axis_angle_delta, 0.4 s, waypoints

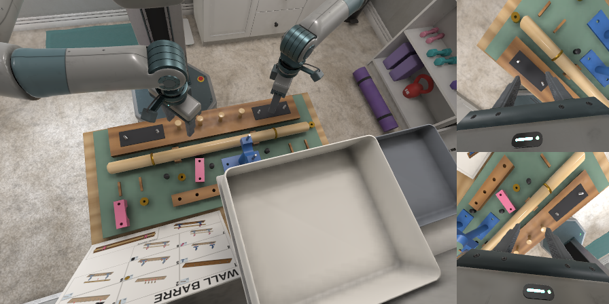R 552 8 176, 0 -1 -100, -78 -62 0, 69. L 499 366 109, 7 9 -99, 79 -62 0, 69. Base. Camera 838 16 772, -27 18 -95, 25 96 11

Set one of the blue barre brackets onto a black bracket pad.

right position: 4.6 11.9 5.6; rotation: 0.02 0.00 1.00 30.0
left position: 0.2 -0.9 1.3; rotation: 0.10 -0.12 -0.99 29.9
base: 0.0 0.0 0.0
